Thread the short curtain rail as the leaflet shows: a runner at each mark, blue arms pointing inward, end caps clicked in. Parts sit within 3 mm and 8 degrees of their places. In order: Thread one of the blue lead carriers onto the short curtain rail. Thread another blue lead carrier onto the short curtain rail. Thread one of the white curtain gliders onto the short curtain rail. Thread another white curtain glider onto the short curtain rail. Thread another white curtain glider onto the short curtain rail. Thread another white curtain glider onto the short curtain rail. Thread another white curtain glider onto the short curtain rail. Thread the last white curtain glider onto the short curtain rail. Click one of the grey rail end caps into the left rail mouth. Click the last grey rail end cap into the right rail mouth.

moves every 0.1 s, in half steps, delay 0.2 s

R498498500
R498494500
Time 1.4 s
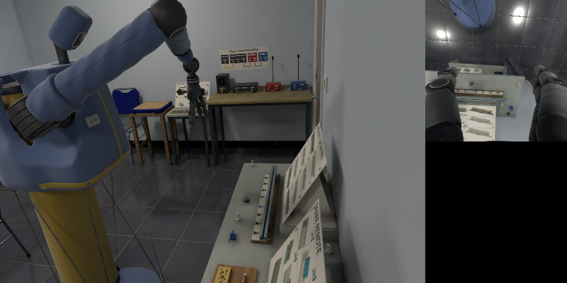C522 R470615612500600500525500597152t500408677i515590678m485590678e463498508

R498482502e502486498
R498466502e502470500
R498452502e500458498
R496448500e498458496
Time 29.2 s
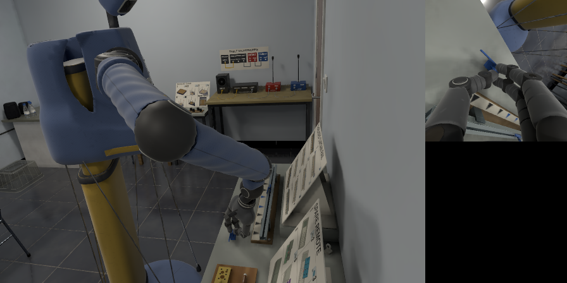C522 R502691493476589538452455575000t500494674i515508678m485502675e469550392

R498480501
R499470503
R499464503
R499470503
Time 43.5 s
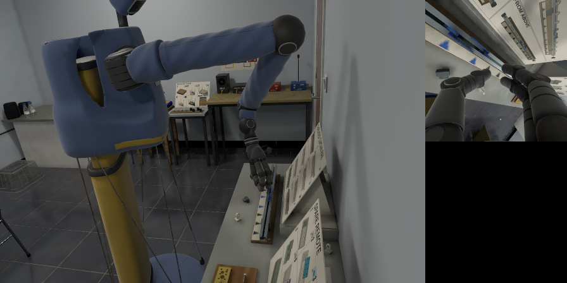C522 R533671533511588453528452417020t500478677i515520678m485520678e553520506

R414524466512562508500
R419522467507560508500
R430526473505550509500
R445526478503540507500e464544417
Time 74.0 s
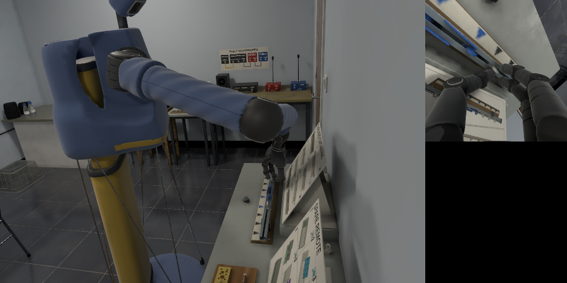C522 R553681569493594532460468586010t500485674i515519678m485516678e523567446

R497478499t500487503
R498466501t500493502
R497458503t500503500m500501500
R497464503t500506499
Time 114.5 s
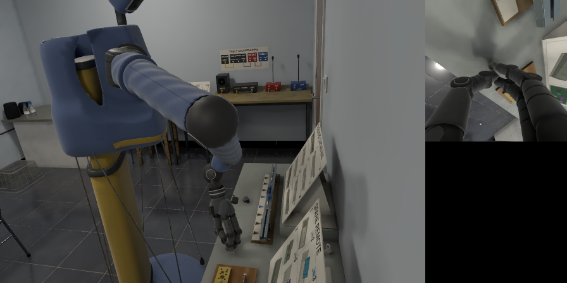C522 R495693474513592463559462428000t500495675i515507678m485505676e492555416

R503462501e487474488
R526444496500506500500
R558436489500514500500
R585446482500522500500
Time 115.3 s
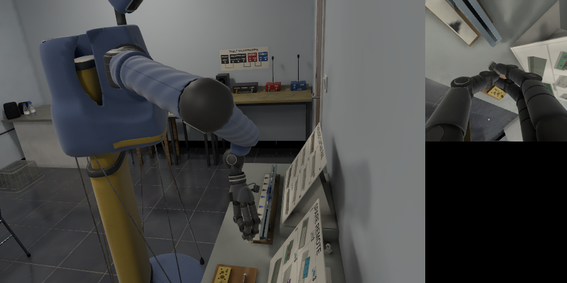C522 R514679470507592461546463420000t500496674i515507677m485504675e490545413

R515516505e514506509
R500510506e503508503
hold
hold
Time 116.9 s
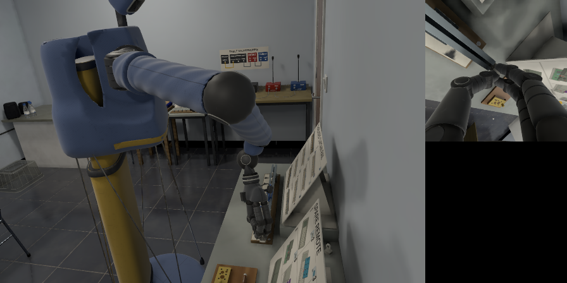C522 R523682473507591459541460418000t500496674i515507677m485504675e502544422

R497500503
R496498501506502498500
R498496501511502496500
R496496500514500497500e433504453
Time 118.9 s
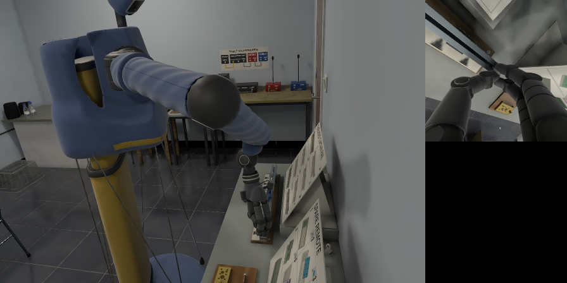C522 R525683480509595470540469414000t500496674i515507677m485504675e494544416

R515496556486500503500e604490593
R514496563e593466591
R516494564e579462589
R516496564e561482575
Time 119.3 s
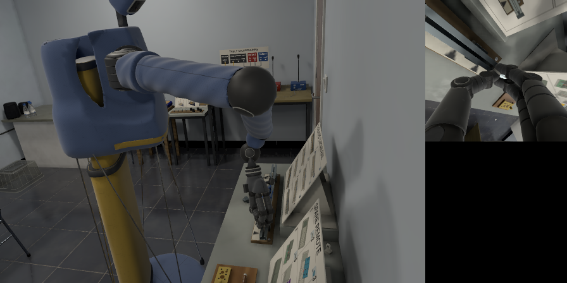C522 R527682490507591460540460417000t500496674i515507677m485504675e516545434

R515496561e545494562
R511496551
R508496538e532480544
R505496524500500500500e528476539
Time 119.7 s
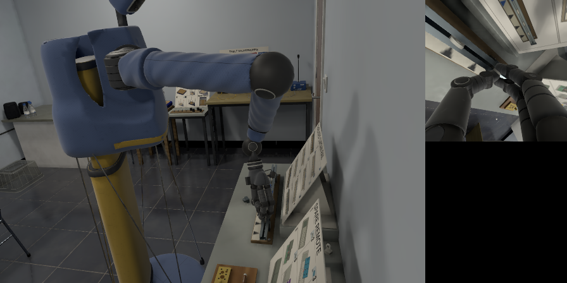C522 R531682502507591459540460418000t500496674i515507677m485504675e531540452

hold
R500496504
hold
hold
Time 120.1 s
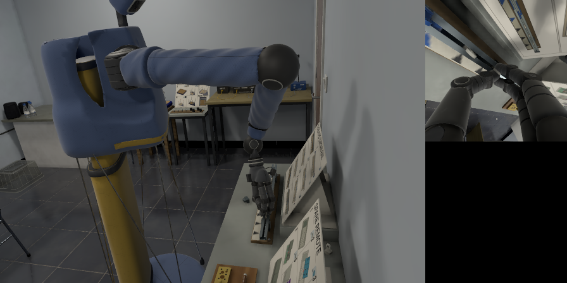C522 R532682506507591459540460418000t500496674i515507677m485504675e537536460

Rt500511495i500490496m500493497
Rt500499500i500499500m500499500
Rt500499500i500501500m500501500
Rt500498500i500503500m500503500
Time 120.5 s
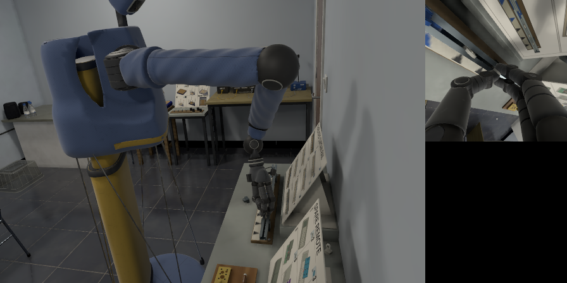C522 R532682506506591459540460418000t500496674i515508678m485505676e537536460

Rt500497499i500504499m500504499
Rt500491500i500508499m500509500
Rt500488502i500509500m500510502
Rt500487503m500509503
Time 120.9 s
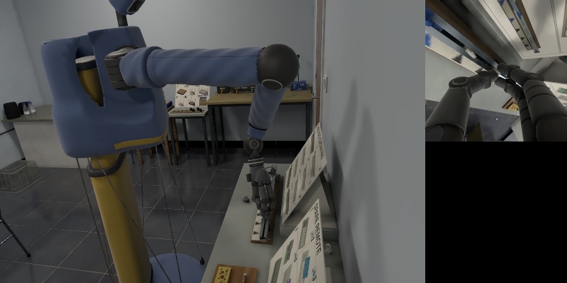C522 R532682506506591459541460418000t500492674i515512678m485508675e537536460

Rt500486504i500503501
Rt500486504m500503501
R496496501t500483504i500501500m500503500
R496484501t500483504
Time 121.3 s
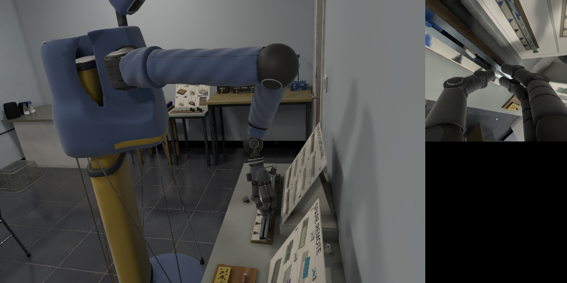C522 R532682506507591459540460418010t500486674i515519678m485517678e536536460

R496472501t500484504
R498462501t500491503i500501500
R499460503t500505500
R497468503t500509498
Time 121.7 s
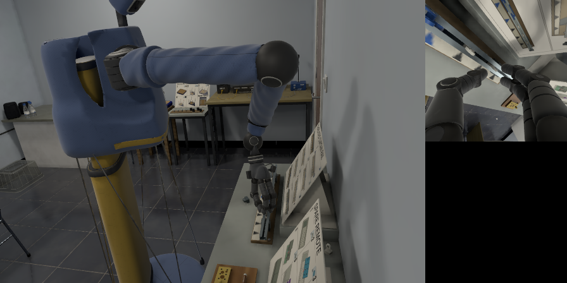C522 R532678506507591459541460418028t500469678i515520678m485520678e536534459

R497482503
R498492501t500504499
Rt500502500
hold
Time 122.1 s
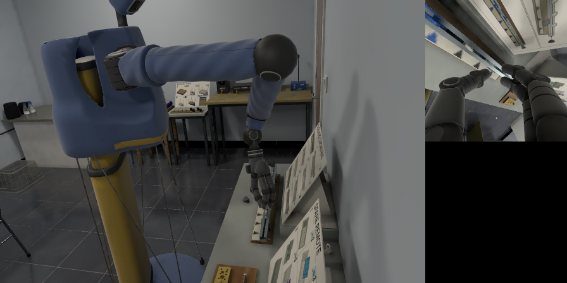C522 R532673506507591459541460418021t500477677i515520678m485520678e535530458

hold
R497488503
R497478503e497480497
R499468503e500458504
R499464503e502444510
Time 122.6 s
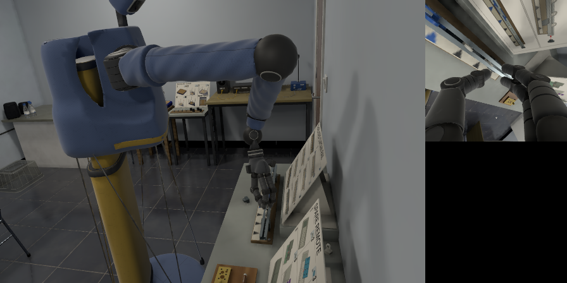C522 R532672506507591459541460418020t500478677i515520678m485520678e535529458

R497470503e499462509
R499480503e496482501
R498490501
hold
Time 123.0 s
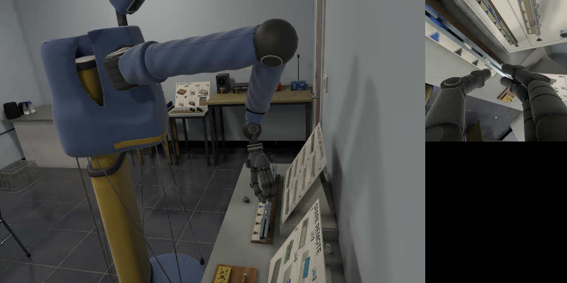C522 R532666506507591459541460418020t500478677i515520678m485520678e535520460

hold
hold
B501501500
B503509500
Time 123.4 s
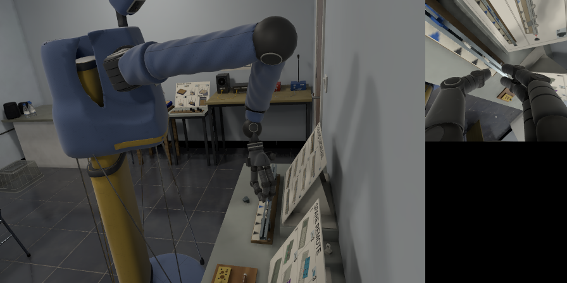C522 R532665506507591459541460418020t500478677i515520678m485520678e535519460

B508523499
B512533498
B512534498
B509525499
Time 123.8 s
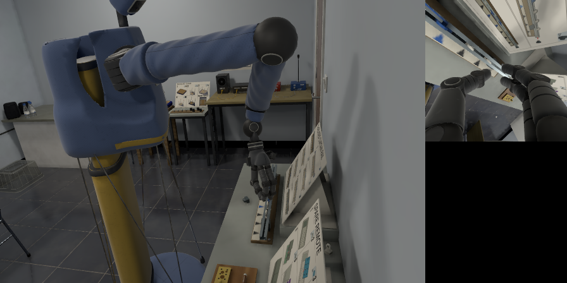C522 R533665510507591460540461417020t500478677i515520678m485520678e536519465

hold
hold
hold
hold
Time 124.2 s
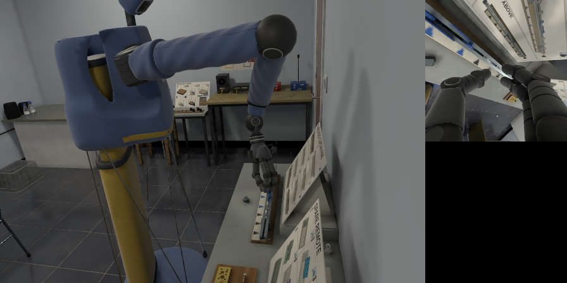C522 R536665522506591458540459418020t500478677i515520678m485520678e538519474

hold
hold
hold
hold
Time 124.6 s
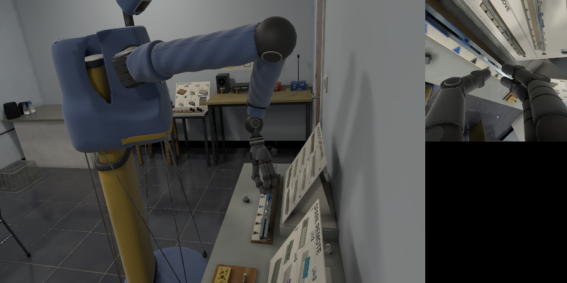C522 R535665520506591459540460417020t500478677i515520678m485520678e539519474

hold
R494498496502508495500
R493496492506518487500
R486496482511536479500
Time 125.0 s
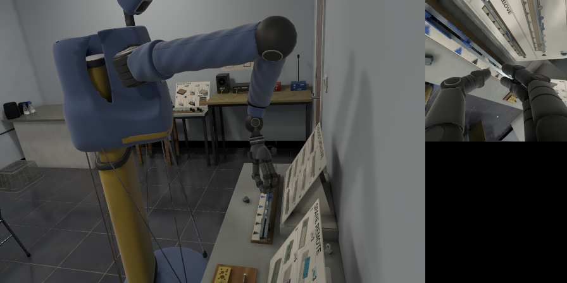C522 R536665520506591459540460418020t500478677i515520678m485520678e538519474

R482496470517550472500
R479498463522558468500
R478498459523562465500e403516388
R480500460524564467500e395518391
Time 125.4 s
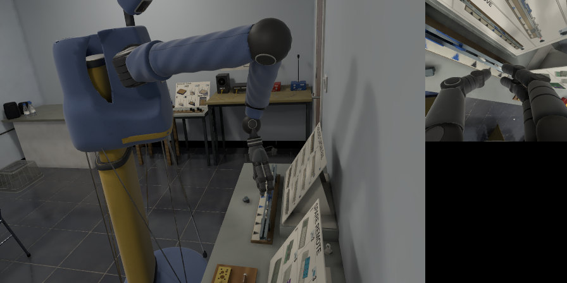C522 R534665517510593464514463408020t500478677i515520678m485520678e531520463

R483500462524562469500e385522392
R487502460525562471500e369530390
R488504458528564472500e358536394
R492504456528562474500
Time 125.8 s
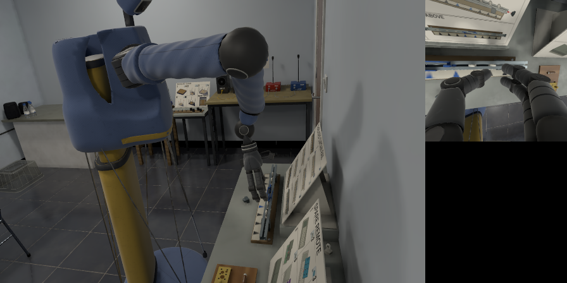C522 R530666508518595474464482408020t500478677i515520678m485520678e511523441

R493504455527562475500
R501508452527562475500
R510512449529564476500
R521516443529564476500
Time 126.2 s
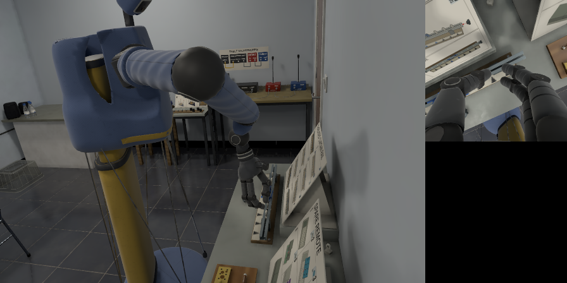C522 R529667499526595483426509434020t500478677i515520678m485520678e483531422

R532520438527564477500
R542526437526564479500
R551528437526564479500
R560532438523564482500e489502498
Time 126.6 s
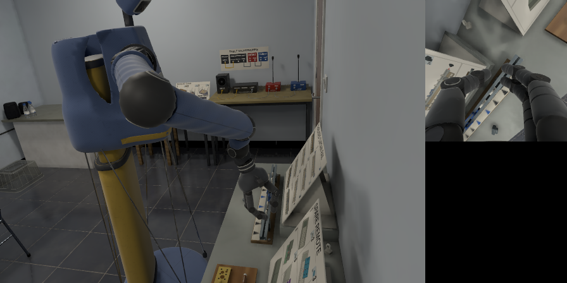C522 R534671487535593488408532478020t500478677i515520678m485520678e457539412

R569534439521566488500e533492509
R578532442518566491500
R577532444514566497500
R574522454510562503500e597500533
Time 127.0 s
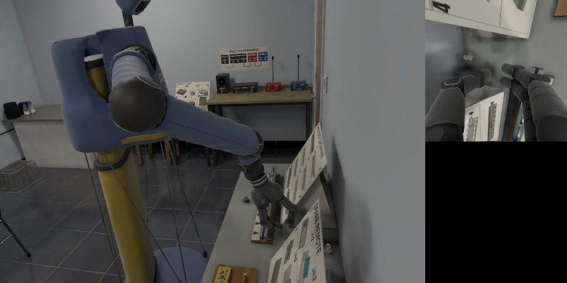C522 R547678473539591486414541529020t500478677i515520678m485520678e455540412

R568512469508558510500e595514536
R552502480508556510500e574524529
R536492488509554507500e554520524
R523488493509550501500e534514515
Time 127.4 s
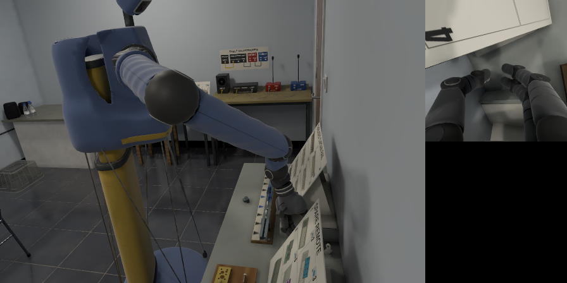C522 R562684463529593479436536568020t500478677i515520678m485520678e473540417

R518484497511546496500e516508509
R519486499513540495500e508504503
R523492504517534495500e505500502
R527498509520526496500
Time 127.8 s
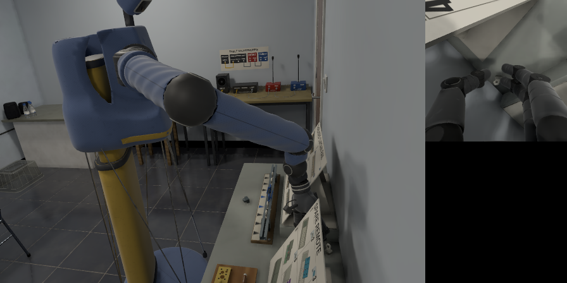C522 R568683460520595478465528589020t500478677i515520678m485520678e480542421

R528500511520518496500
R525502510518512497500
R519502510514508497500
R514500508510506498500
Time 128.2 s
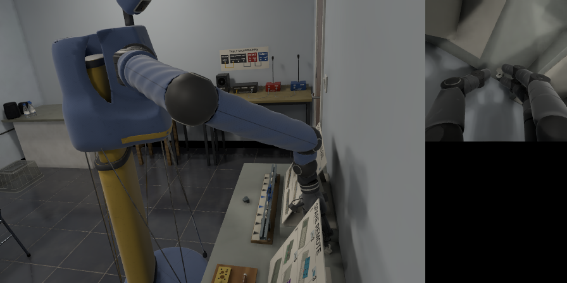C522 R574683462518597487484516597020t500478677i515520678m485520678e481543421

R507498506508502499500
hold
R499498503
hold
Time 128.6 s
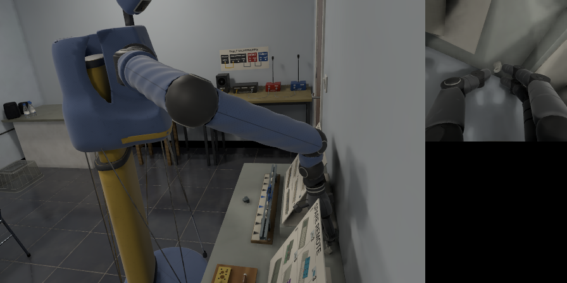C522 R577684463518598494489508599020t500478677i515520678m485520678e481543421

hold
R496504501
R496512501
R498522501
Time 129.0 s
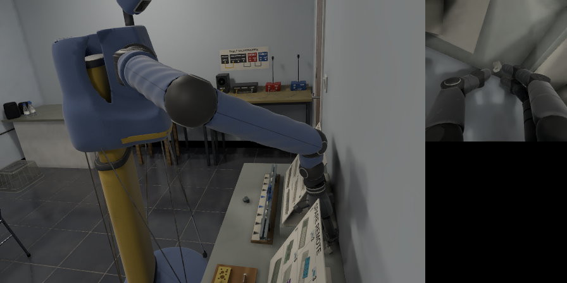C522 R578684463519598495488507599020t500478677i515520678m485520678e481543421

R500526500499498498500
R498528501
R498524501
R498514501
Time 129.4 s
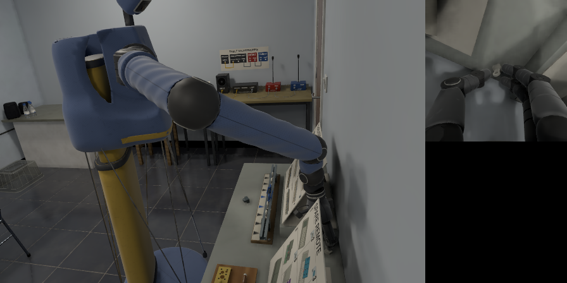C522 R578689463519598495488508599020t500478677i515520678m485520678e482545422

R498506501
hold
hold
Rt500504500i500496500m500496500
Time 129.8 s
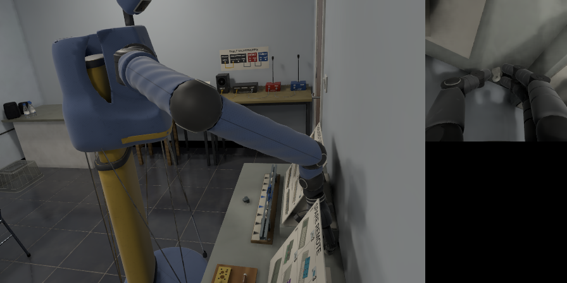C522 R578693463519598495488508599020t500478677i515520678m485520678e483547422

R499498503t500505500i500495500
Rt500505500i500495500m500495500
Rt500505500i500495500m500495500
Rt500505500i500495500m500495500
Rt500505500i500495500m500495500
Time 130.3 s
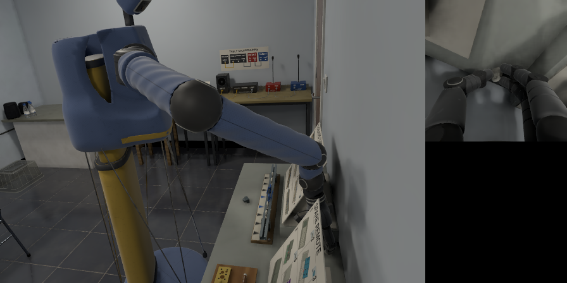C522 R578693463519598495488508599011t500482677i515516678m485517678e483547422

Rt500505500i500495500m500495500
Rt500505500i500495500m500495500
Rt500504498i500496499m500497499
Rt500514493i500489495m500489495
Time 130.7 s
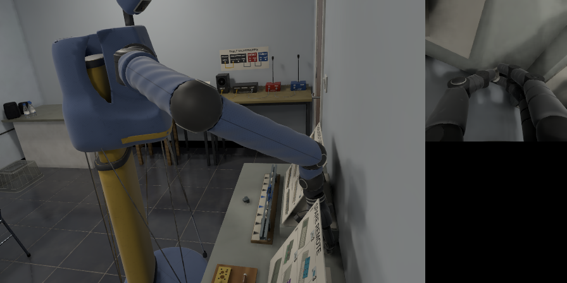C522 R578693463519598495488508599000t500488677i515511678m485511678e483547422

Rt500522487i500483491m500482491
Rt500523487i500482491m500480490
hold
Rt500521488
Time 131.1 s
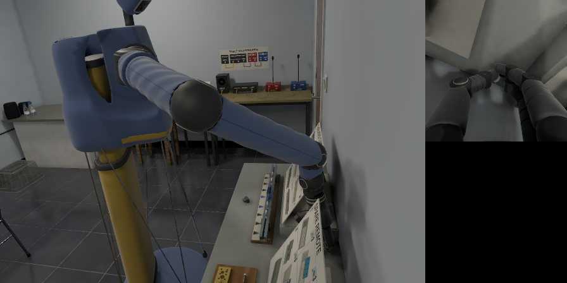C522 R578693463519598495488508599000t500494674i515505676m485508677e483547422

hold
hold
R496492501497498499500
R494488502496494500500
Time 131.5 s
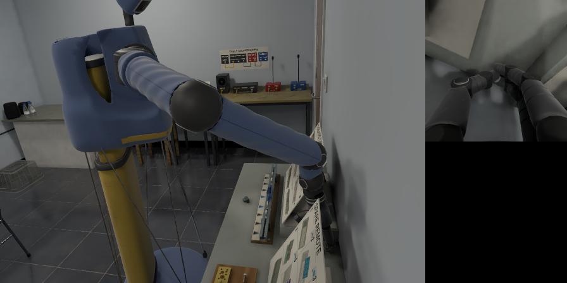C522 R578693463519598495488508599000t500496674i515504676m485507677e483547422

R492482501490490497500
R487476499486486497500
R475470497481486496500
R464466497478488498500e492490497
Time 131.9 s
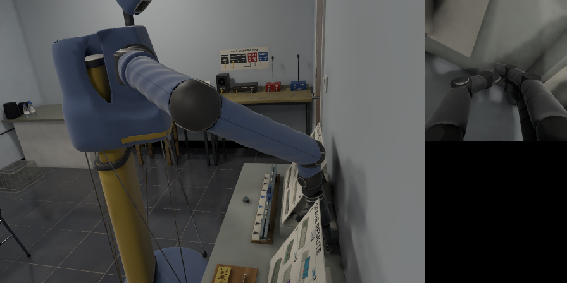C522 R577691463521598492484511598000t500496674i515504676m485507677e482546422

R452468497475484501500e495488498
R445470502476474505500e490488495
R450472511481458512500
R458474519487446516500
